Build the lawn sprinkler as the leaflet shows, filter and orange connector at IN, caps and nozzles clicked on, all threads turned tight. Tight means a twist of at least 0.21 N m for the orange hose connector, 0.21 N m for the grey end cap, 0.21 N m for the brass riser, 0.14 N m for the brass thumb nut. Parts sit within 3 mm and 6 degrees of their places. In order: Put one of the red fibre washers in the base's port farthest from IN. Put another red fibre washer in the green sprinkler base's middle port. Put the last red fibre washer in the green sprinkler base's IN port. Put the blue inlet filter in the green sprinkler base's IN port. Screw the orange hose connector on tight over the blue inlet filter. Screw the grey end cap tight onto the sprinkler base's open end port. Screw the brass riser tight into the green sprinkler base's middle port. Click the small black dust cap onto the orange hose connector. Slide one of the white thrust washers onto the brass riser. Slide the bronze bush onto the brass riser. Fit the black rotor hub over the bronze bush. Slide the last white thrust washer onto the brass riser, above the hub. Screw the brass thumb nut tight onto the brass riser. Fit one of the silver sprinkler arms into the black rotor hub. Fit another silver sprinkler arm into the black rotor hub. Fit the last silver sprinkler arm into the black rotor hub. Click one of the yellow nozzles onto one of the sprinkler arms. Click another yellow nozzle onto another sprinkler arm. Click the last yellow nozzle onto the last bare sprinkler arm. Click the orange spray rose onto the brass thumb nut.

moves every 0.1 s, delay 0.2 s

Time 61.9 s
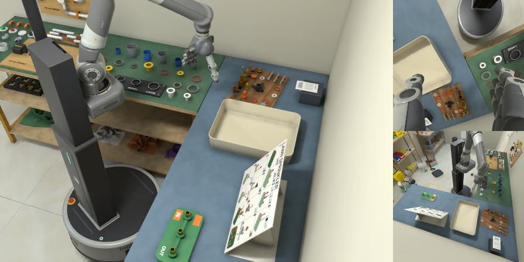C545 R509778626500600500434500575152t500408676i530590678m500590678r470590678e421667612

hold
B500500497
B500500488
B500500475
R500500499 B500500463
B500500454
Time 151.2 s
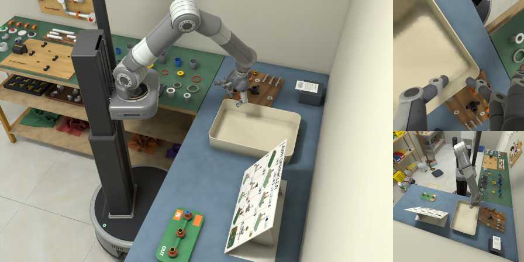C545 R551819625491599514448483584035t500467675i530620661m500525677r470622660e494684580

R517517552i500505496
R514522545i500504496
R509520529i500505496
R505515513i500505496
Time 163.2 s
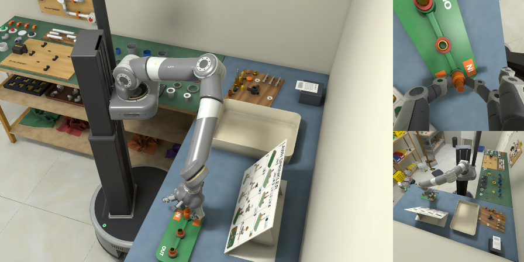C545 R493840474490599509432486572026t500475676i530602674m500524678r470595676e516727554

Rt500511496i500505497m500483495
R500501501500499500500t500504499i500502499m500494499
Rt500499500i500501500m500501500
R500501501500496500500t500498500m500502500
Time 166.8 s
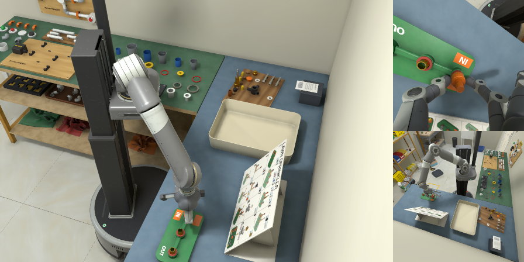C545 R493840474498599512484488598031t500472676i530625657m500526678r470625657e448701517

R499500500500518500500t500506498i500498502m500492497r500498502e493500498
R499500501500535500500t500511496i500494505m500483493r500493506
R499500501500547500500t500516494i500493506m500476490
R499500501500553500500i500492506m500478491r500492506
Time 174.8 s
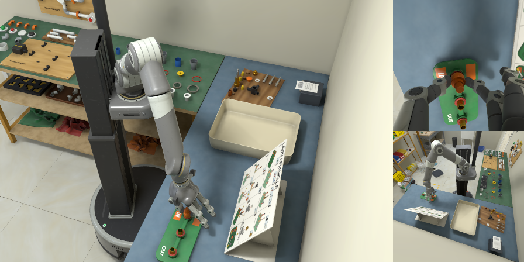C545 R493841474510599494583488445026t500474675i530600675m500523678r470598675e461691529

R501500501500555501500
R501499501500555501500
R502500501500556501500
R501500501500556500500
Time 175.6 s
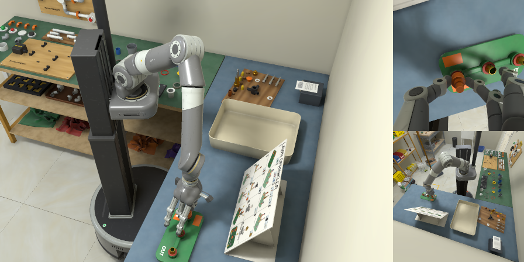C545 R493841474492599492433489426026t500474675i530598675m500523678r470594676e494699547

R501499499500556500500
R500500499500556501500
R500500500500554501500
R500499500500549500500
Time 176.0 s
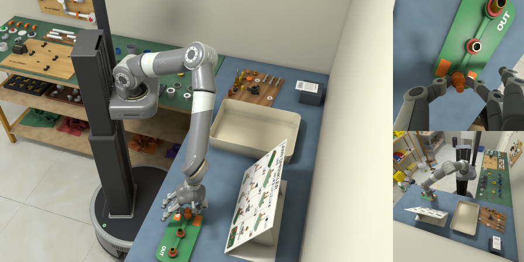C545 R493841474488599500401488502026t500474675i530598675m500523678r470594676e506711552

R500499500500541500500
R500499500500524500500
R500500500500508500500
hold
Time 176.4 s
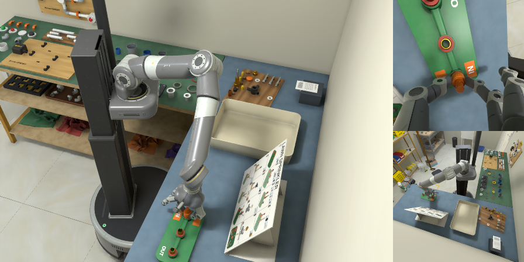C545 R493841474491599508425488564026t500474676i530598675m500523678r470594676e512721552

hold
R500499501500499500500t500507498m500488496
R500499501500499500500t500500499m500499500
R500499500500498500500t500499500m500501500
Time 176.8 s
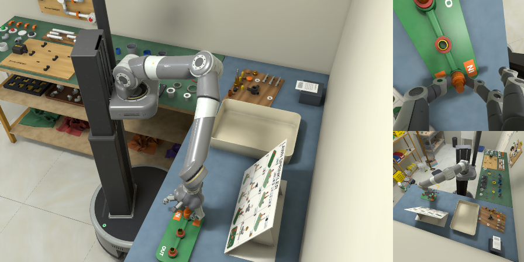C545 R493841474491599508426488567026t500474676i530598675m500523678r470594676e512721552

R500500500500496500500t500498500m500503500
R500500501500483500500t500497500m500503500
R500500501500468500500t500496500m500503500
R500500501500456500500
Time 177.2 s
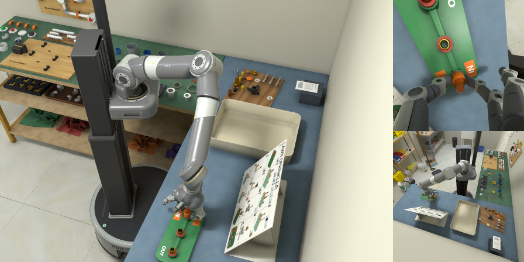C545 R493841474491599508422488562031t500472676i530598675m500526678r470594676e512721552

R500499501500449500500i500510494m500502500r500511494
R500499501500446500500i500516490r500520489
R500500501500446500500i500516490r500520489
R499500501500446500500i500516489r500515490
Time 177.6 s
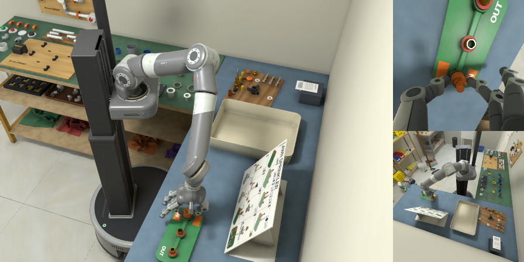C545 R494841474488599500401488497037t500468676i530602673m500529679r470599674e508713552

R499499501500446500500i500513490r500512491
R499499501500447500500r500509492
R499500501500447500500i500505495r500507494
R499500500500446499500
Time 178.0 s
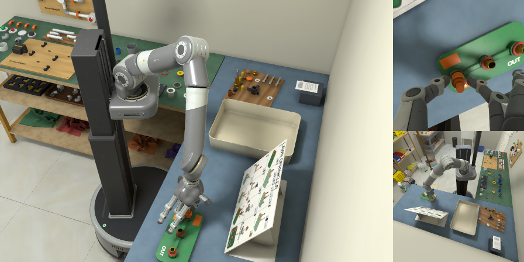C545 R493841474492599491436488424037t500468676i530621660m500529679r470619661e499702550

R499499500500446499500
R499499500500447500500i500501499
R499500500500447500500
R499500500501446500500i500501500
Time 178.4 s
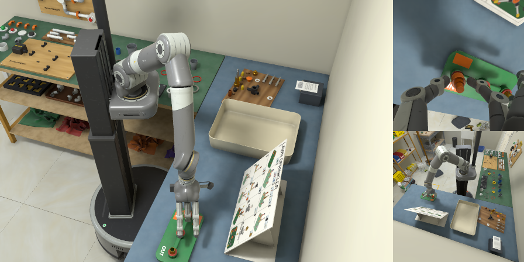C545 R493841474501599488513487402037t500468676i530624657m500529679r470624657e483693541

R499500499501446500500
R499499499501447499500
R499500500501447499500
R499500499500447499500
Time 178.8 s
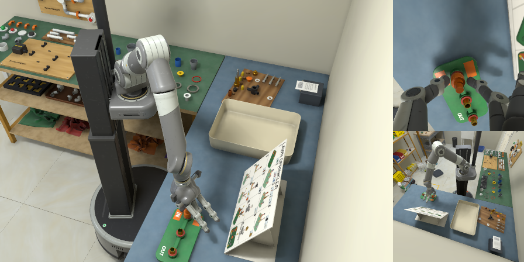C545 R493841474509599493582488444037t500468676i530626656m500529679r470624657e466691532

R500500499500447500500
R500501499501446500500
R500501499501446500500
R500500499500447500500
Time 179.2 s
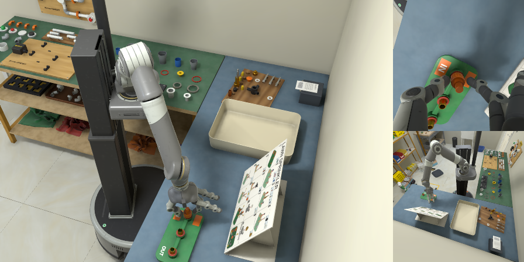C545 R493841474512599502597488523037t500468676i530625657m500529679r470624657e453693524

R501499500500448500500t500504500m500495499
R501500500500452500500t500505500m500494499
R500501499500460500500m500494500
R501501500500477500500t500505500m500495500
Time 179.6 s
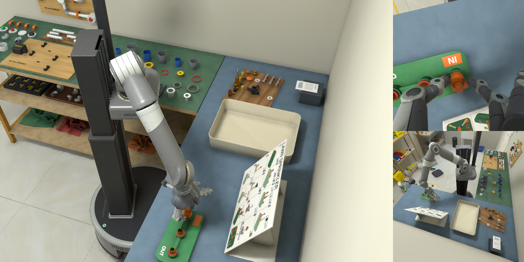C545 R493840474506599510550488586034t500470676i530625657m500527678r470624657e446699518

R501500501500495500500t500502500m500496499
R500500501500516500500t500509497i500497503m500485494r500496504
R499500501500534500500t500516494i500493506m500476490r500493506
R499500501500545500500t500518493i500491508m500474489r500493506
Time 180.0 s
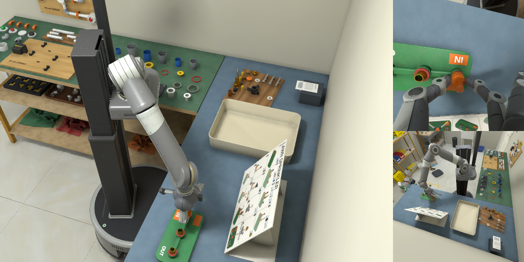C545 R493841474503599511527488595029t500472676i530625657m500524678r470624657e445701516

R499499501501550500500t500518493i500492507m500474489r500492506
R499499501501553500500t500518494i500492506r500492506
R500499502500553500500i500492506m500474489r500492506
R500499502499553500500i500494504r500492505
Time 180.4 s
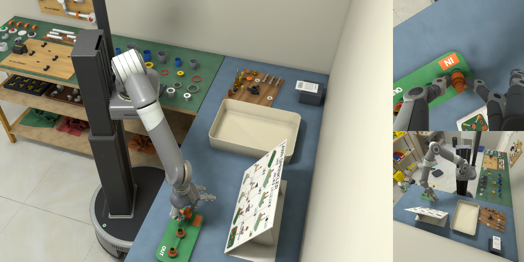C545 R493841474510599507582488556026t500474675i530616664m500523677r470616664e447697519

R500499502500553500500r500492505
R500499502500553500500r500492505
R501499502500553500500i500497502r500492505
R501499502500552500500i500496503r500493504
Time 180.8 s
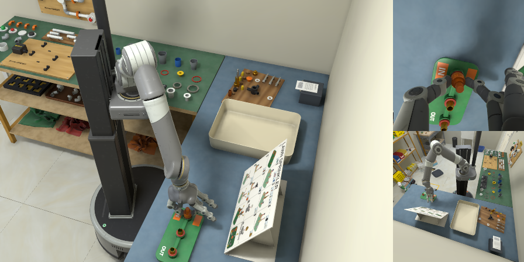C545 R493841474512599498597488478026t500474675i530608670m500523677r470606670e455693525

R501499502500552500500
R501499502499553500500i500499500
R502499502499553500500i500502498m500473489r500498501
R502499501500552501500
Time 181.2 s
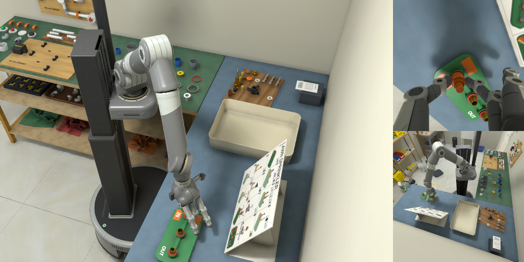C545 R493841474506599490550488414026t500474675i530605672m500523677r470599675e469691533

R502499501500552501500
R502499501500553500500
R502499500500553500500
R501499500500552501500
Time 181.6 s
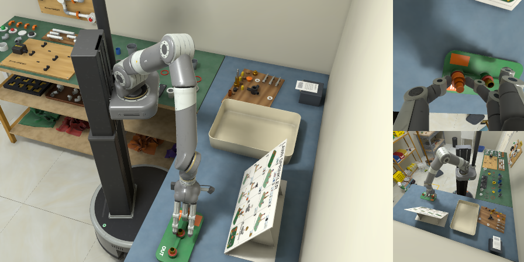C545 R493841474497599489473488405026t500474675i530602674m500523678r470598675e486695543

R501499500499552501500
R501499500499553500500
R501499499500553500500
R501499499500552500500
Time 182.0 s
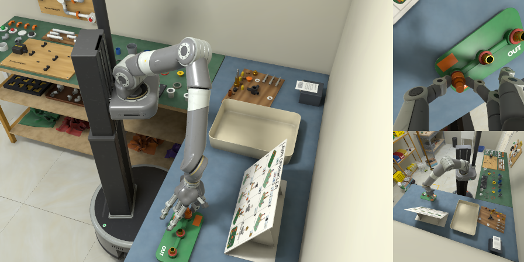C545 R493841474489599494412488454026t500474675i530602674m500523678r470598676e501704550

R500499499500550501500
R500499499500542500500
R500499500500533500500
R500499500500528500500
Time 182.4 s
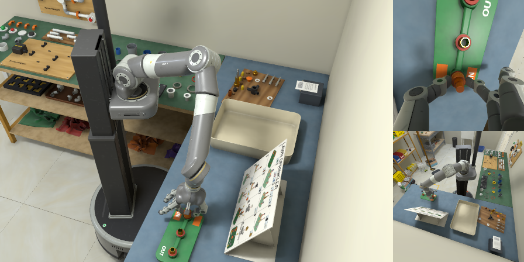C545 R493841474488599504405488530026t500474675i530602674m500523678r470598676e509716552

R500499500500527500500
R500499500500528500500
R500499500500528500500
R499499500500528500500
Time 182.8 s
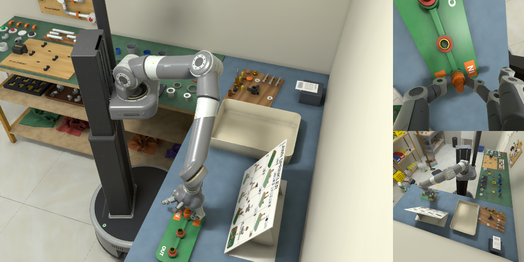C545 R493841474491599508427488568026t500474675i530602674m500523678r470598676e512721552

R499499500500528500500
R499499499500528500500
R499500500500527500500
R498500500500517501500
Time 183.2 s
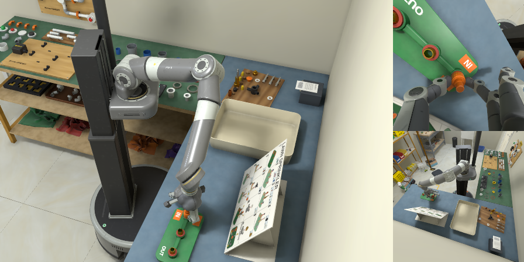C545 R494841474496599511462488592025t500474675i530602674m500523678r470598676e514725552

R496499499500506501500
hold
hold
hold
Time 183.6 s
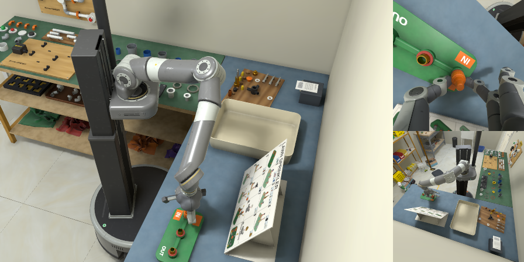C545 R494841474498599512481488597024t500474675i530602674m500522678r470598676e515728552

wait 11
Rt500508497i500503498m500486495
Rt500501500i500501500m500499500
Rt500498500m500501500
Rt500497500m500502500
Rt500496500m500503500
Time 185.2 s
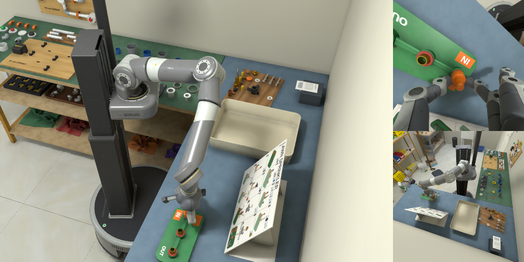C545 R494841474498599512481488597027t500473676i530601675m500524678r470598676e515728552

Rt500495500i500507496m500505500r500508496
Ri500513491m500505500r500516491
Ri500511492r500516490
Ri500510493r500512492
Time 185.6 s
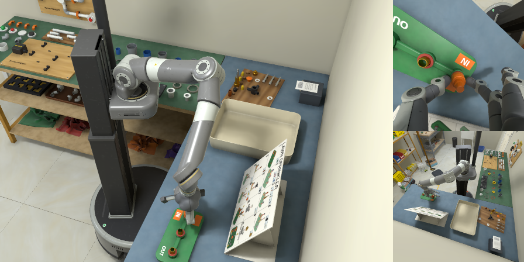C545 R493841474498599512482488598036t500469676i530605672m500528678r470601674e514728552

Ri500512491
Ri500511491r500507495
hold
R500494501r500505496
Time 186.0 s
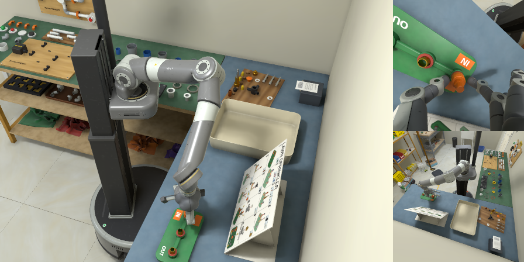C545 R493841474498599512481488598040t500467676i530619662m500531678r470615665e514728552

R500485501i500504496r500505496
R501470501500499500500r500505496
R502454502500497499500r500505495
R507450512500487498500i500504496r500504496
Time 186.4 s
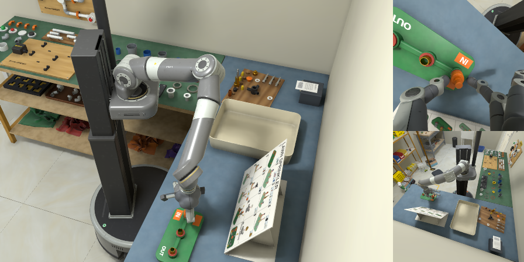C545 R493836474498599512481488597040t500467676i530622660m500531678r470620661e514726552

R515458529500474496500i500503497r500504496
R523470544500465496500
R526479551500462496500
R528485552500462495500
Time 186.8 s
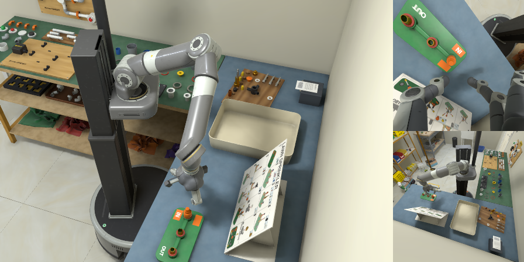C545 R498817482499599510455491589040t500467676i530621660m500531678r470620661e510709562

R528488553500462495500i500503497
R528490554499462496500
R529492554499462496500r500505496
R529493554499462496500i500503497
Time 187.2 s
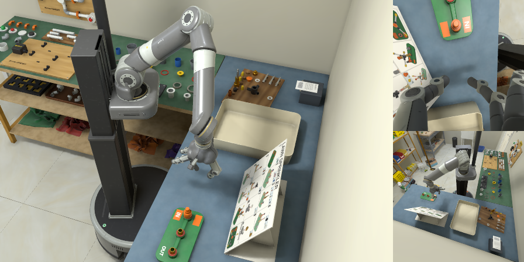C545 R510811505501600509413497548040t500467676i530620661m500531678r470621660e503692581

R528494553499463496500
R528496553499463496500i500503497r500501499
R529497554499463496500i500503497
R529497554498463497500i500503497
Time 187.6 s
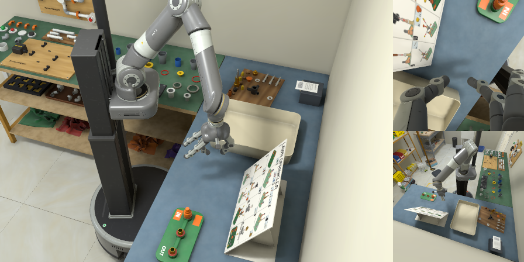C545 R523808529503600507400503492040t500467676i530618663m500531678r470625657e492681596

R528498553498463497500i500503497
R528500554498462496500i500504496
R528500553498462496500
R528501553497463497500i500506495
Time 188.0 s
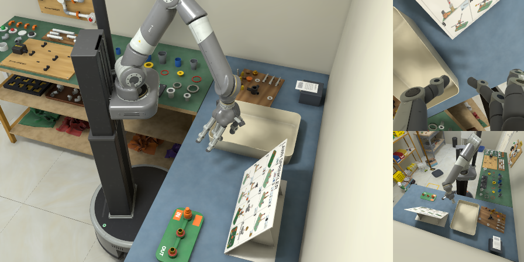C545 R536807553504600505422506438040t500467676i530616665m500531678r470625657e483675604

R529502553497463497500
R529503554497463497500
R528504554497463497500i500505496
R527505553497463498500i500505496
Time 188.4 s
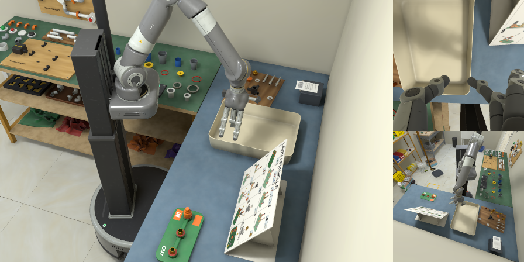C545 R550807576506600503470505405040t500467676i530618663m500531678r470625657e480674610

R528507553497463498500i500505496
R528508552497463497500i500505496
R528509553496463497500
R528512553496463498500
